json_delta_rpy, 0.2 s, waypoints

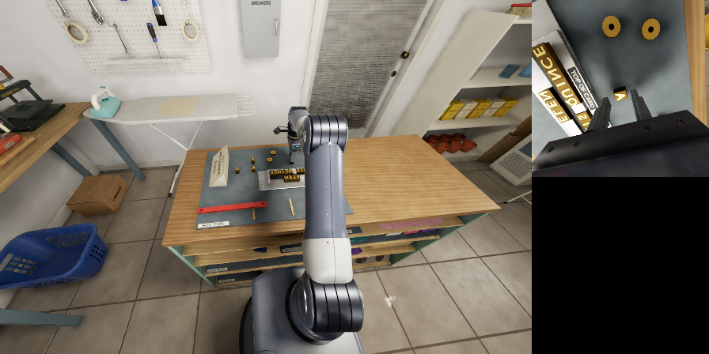R 667 -59 54, 0 0 -100, 100 -7 0, 38. Base. Head -6 49. Camera 20 145 655, 66 -7 -75, -11 -99 0

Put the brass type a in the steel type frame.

{"arm": {"position": {"x": -0.1, "y": 0.9, "z": -7.2}}}
